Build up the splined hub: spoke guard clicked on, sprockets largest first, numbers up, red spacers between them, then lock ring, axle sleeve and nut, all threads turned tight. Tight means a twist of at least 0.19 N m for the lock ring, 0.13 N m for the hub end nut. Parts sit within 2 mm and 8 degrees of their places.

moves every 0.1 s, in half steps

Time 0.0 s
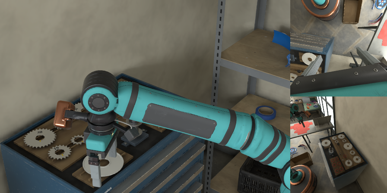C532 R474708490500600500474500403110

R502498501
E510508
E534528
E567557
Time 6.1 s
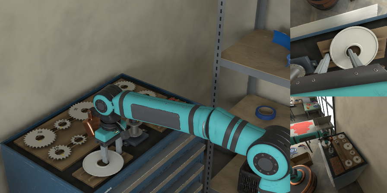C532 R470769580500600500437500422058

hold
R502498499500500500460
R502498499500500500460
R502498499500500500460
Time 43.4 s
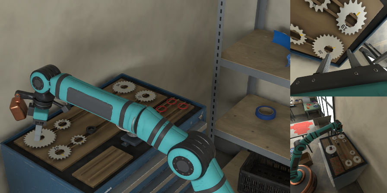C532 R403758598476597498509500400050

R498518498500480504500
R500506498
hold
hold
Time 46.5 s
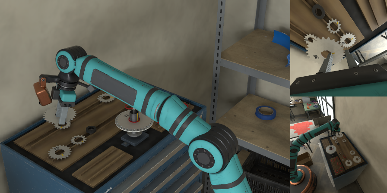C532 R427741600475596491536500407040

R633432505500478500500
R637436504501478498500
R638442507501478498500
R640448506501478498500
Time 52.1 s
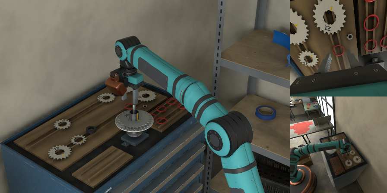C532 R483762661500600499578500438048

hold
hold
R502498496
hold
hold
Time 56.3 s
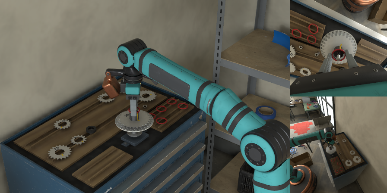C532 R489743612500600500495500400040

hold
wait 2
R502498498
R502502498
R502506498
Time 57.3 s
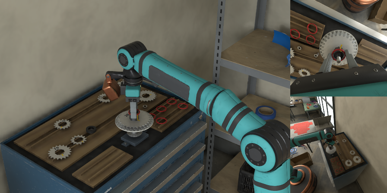C532 R489745613500600500495500400040

R500512498
R502512498
R502512498
R502512496
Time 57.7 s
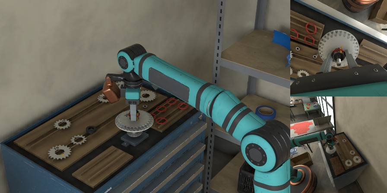C532 R489748613500600500495500400040

R502512496
hold
R502506498
hold
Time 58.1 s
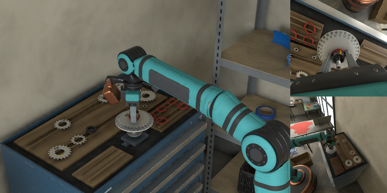C532 R489750612500600500495500400040

R502500498500500500510
R502498498500500500507
hold
hold
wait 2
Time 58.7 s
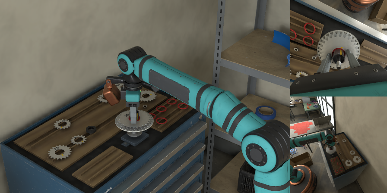C532 R489750613500600500495500400047

R500488498
R500476498500502500500
R502456498500508502500
R502438498500516504500
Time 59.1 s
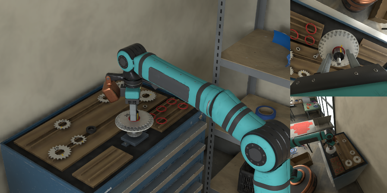C532 R489746613500600500493500400047

R500424506502528508500
R498420518503536510500
R495428543503542512500
R492444569502544512500
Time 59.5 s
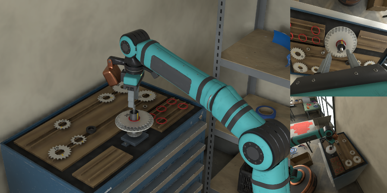C532 R488735616495600501476500403047

R488464594503546512500
R484484610506546511540
R484500618506546510540
R484512620507546510540
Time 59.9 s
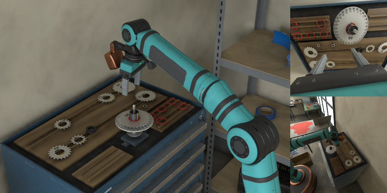C532 R485731635489599506449500414088

R484522619509544511529
R484528620509544511500
R484534616510546510500
R486536617509546508500
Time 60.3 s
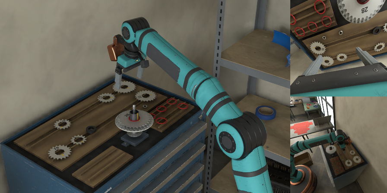C532 R482737655486598514428499430106

R484542616510546507500
R484544613512544508500
R485546613512546507500
R484548611513546506500
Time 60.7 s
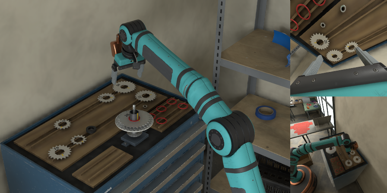C532 R479744674487597522413499452106

R483550609513546505500
R484554606513544505500
R486554598514544504500
R488552587514544503500
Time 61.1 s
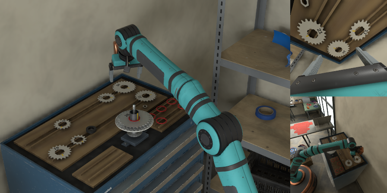C532 R477752690491595531404499473106

R490546570514546502500
R493540552514544501500
R496530530512538500500
R499524514508530499500
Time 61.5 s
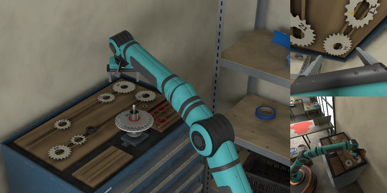C532 R475761701500592539400500500106

R500512504506518500500
hold
R502498498
hold
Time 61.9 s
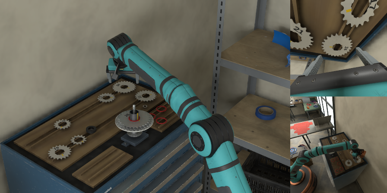C532 R475762701502591541400500505106

hold
R502506498
R502516496
R502526496
R502530496
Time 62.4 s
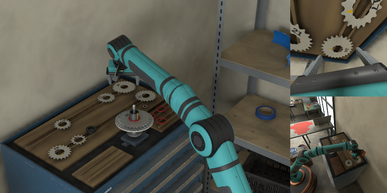C532 R475764701502591541400500505106

R502524498
R502518498
R502508498
hold
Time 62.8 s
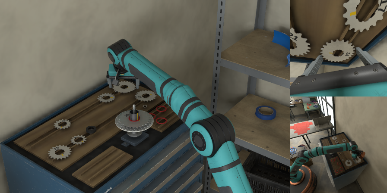C532 R475768701502591541400500505106

hold
R502498498500500500460
R502496498500500500460
R502496498500500500460
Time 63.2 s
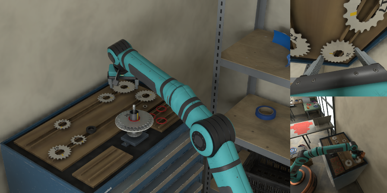C532 R475769701502591541400500505098

R502496498500500500490
R502494498500500500490
R502486496500500500490
R502474492
R505458476
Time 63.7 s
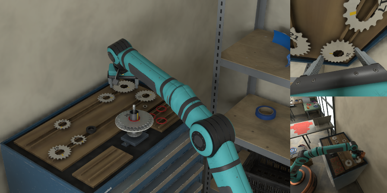C532 R475768701502591541400500505098

R508444456500502500500
R512430427
R517422403500504500500
R519418387500506500500
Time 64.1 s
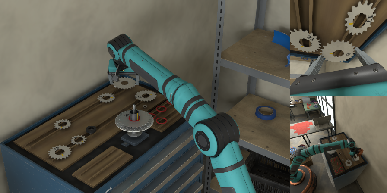C532 R477758692503591541400500506098

R520420378500506500500
R519424376500506500500
R522428374500506500500
R520430372500506500500
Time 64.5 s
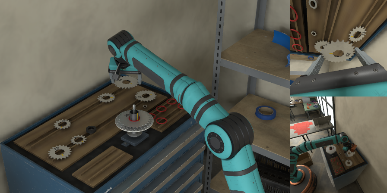C532 R480746672504591541400500510098

R523434371500506500500
R522438369498506500500
R523442366498506500500
R521448364498506500500
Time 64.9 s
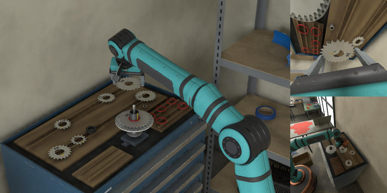C532 R483736651505591541401500513098

R524454362500506500500
R522466361500506500500
R524480365500506500500
R521504379498506500500
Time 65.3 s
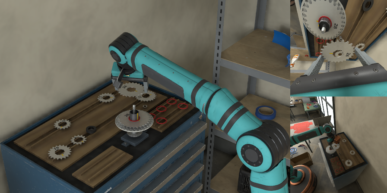C532 R487730628507591541401500517098

R517526400498506500500
R512546431498506500500
R508558456500506500500
R506550478500506500500
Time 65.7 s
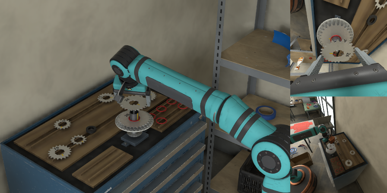C532 R489736615508591540402500520098

R502538489
hold
R501508496
hold
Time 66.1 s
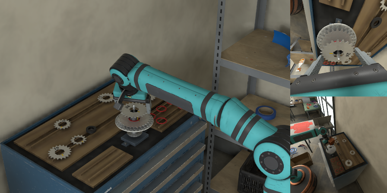C532 R489742614509591540402500522098

hold
R502496498
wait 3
R502500498500502500500
R502502498
R502508498
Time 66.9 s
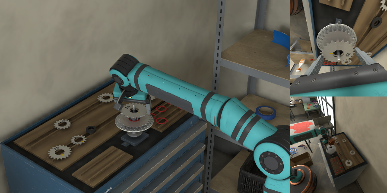C532 R489742614509591540403500522098

R501510498
R501512498
R501510496
R501512498
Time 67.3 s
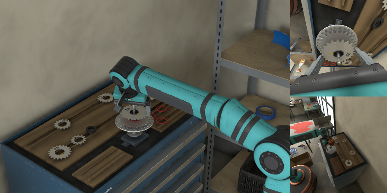C532 R489745614509591540403500523098

R501512498
R501512498
R501512498
R501510496
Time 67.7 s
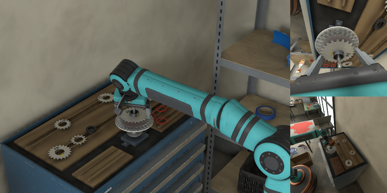C532 R489747614509591540403500523098

R501508498
R501506498
hold
R501500498500500500510
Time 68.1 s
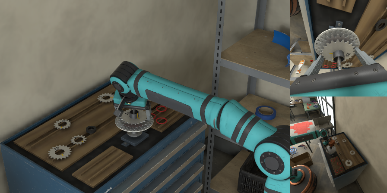C532 R489749614509591540403500523098

R501498498500500500507
hold
hold
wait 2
R501488498
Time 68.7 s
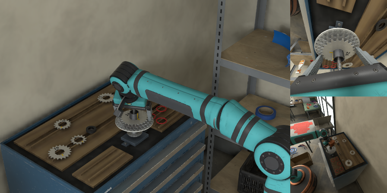C532 R489749614509591540403500523105

R504480501
R514476515496504501500
R525480535492508502500
R540490563486516503500
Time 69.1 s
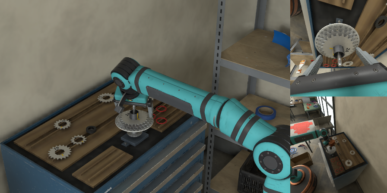C532 R491746616509592538403500524105

R554504583483522504460
R563516599479524508460
R566524605478526509460
R567532606478526510472
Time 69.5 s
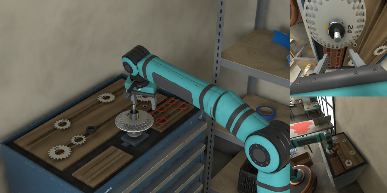C532 R500748632510596526407500537057

R567536605478526511500
R562542597478526510500
R558542587480526510500
R547544570481526510500
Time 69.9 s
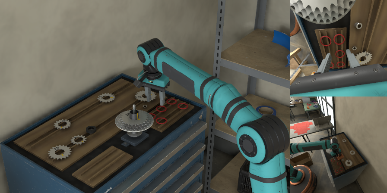C532 R510755648507599512414500550048

R536542553482524513500
R522534531484522512500
R512526514488516511500
R505514504492510506500
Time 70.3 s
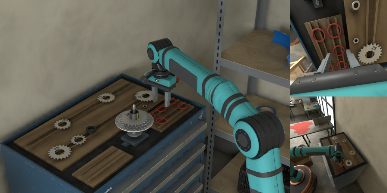C532 R514762656501600501421500561048

hold
R502500499
hold
hold
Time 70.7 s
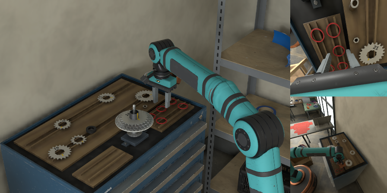C532 R515763656500600499422500563048

R500506497
R500518497
R500528497
R502532499
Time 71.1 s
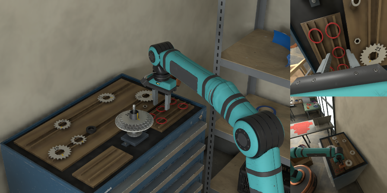C532 R514766656500600499422500563048

R502526499
R502518499
R502510496
hold
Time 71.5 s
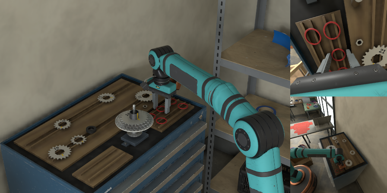C532 R514770656500600499422500563048

hold
hold
R502496499500500500460
R502496499500500500460
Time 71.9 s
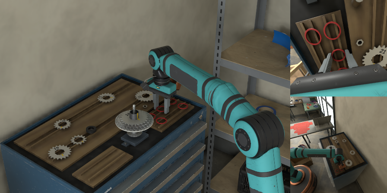C532 R514770656500600500422500563041

R502496499500500500460
hold
R500490497
R500480497
R496460488
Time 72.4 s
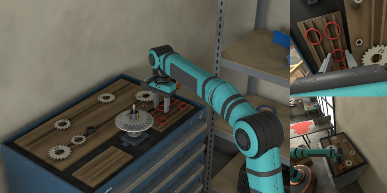C532 R514768656500600499422500563040

R488438476
R477418455
R466404435
R455400418
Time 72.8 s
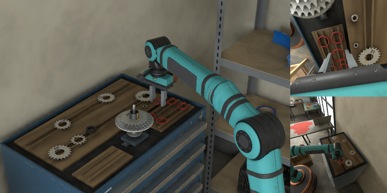C532 R511758650500600500422500563040

R450400409
R444406401500500500500
R443412397
R441422394
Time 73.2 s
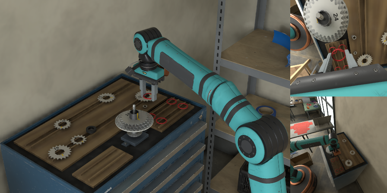C532 R502742635500600500422500563040

R439434392
R443458397
R450484409
R464512429
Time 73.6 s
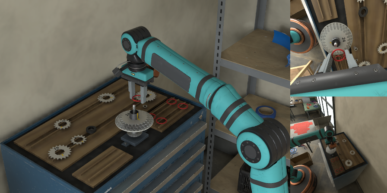C532 R491734617500600500422500563040

R475538453
R487548474
R494542487
R499526493
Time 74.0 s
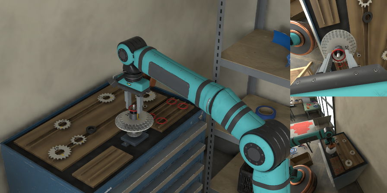C532 R489742613500600500422501563040

hold
hold
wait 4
R500500497
R500504497
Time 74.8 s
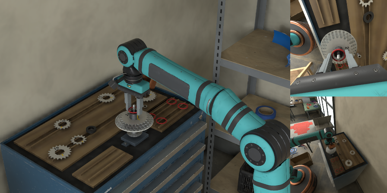C532 R489743612500600500422500563040

R500508497
R503510497
R503510497
R503512497
